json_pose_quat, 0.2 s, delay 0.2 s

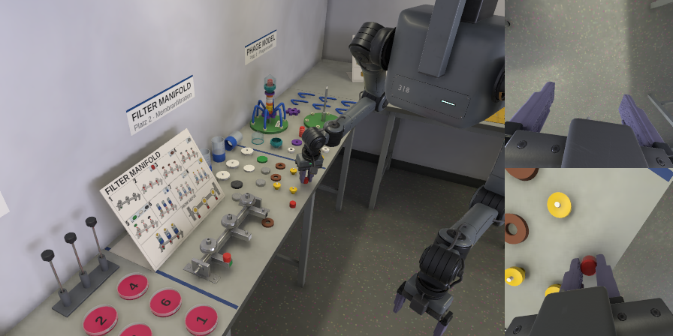R 164 -352 33, -9 -17 -98, -88 47 0, 22. L 437 275 61, 0 0 -100, 0 -100 0, 94. Base. Camera 1116 437 904, -54 -63 -56, -76 65 0
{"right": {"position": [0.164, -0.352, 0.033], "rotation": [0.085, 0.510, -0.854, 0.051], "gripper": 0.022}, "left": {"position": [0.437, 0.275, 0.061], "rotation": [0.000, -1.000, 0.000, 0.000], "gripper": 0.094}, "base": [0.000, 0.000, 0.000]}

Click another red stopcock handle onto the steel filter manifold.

{"right": {"position": [0.245, -0.333, 0.073], "rotation": [0.071, 0.614, -0.784, 0.051], "gripper": 0.012}, "left": {"position": [0.438, 0.275, 0.061]}}
